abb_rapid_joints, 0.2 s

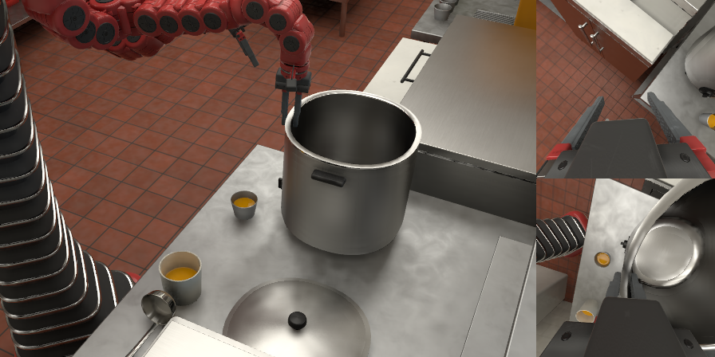R joints -28 33 33 4 -8 -37 -99, 618 -368 297, -3 2 -100, 86 -51 -4, 17. L joints 0 13 -30 28 -60 -38 -15, 643 41 262, 41 -10 -91, -2 -99 10, 80. Torso joints 884. Camera 112 -1667 1227, 26 74 -63, 95 -32 1
T_ROB_R: MoveAbsJ [-28.3,32.8,32.7,4.0,-8.1,-37.1,-98.9], vmax, fine, tool0;
T_ROB_R: g_MoveTo 17.1;
T_ROB_L: MoveAbsJ [0.4,13.0,-30.1,27.5,-59.9,-38.4,-15.3], vmax, fine, tool0;
T_ROB_L: g_MoveTo 80.0;
Set_torso [884.2];

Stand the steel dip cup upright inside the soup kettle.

T_ROB_R: MoveAbsJ [-31.0,33.4,34.1,4.1,-10.7,-38.4,-100.3], vmax, fine, tool0;
T_ROB_R: g_MoveTo 0.0;
T_ROB_L: MoveAbsJ [0.2,12.9,-30.0,27.7,-60.1,-38.4,-15.6], vmax, fine, tool0;
